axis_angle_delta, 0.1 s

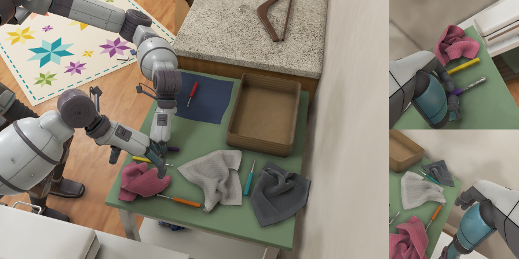R 698 -291 208, 0 0 -100, 100 0 0, 119, tips 21 -14 152, 30 130 154, 6 130 155. L 688 -76 0, -1 -1 -100, -17 98 -1, 1, tips 24 -41 133, 27 -70 135, 9 -55 81. Camera 1004 -855 1079, -16 63 -76, 97 23 -1

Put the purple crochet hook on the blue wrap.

right position: 0.0 0.0 0.0
left position: 0.0 0.0 0.9; rotation: 0.58 -0.75 0.31 0.1; gripper: 0.0; thumb: 0.1 -0.2 -0.1; index: 0.1 0.3 -0.1; middle: 0.0 0.0 0.0
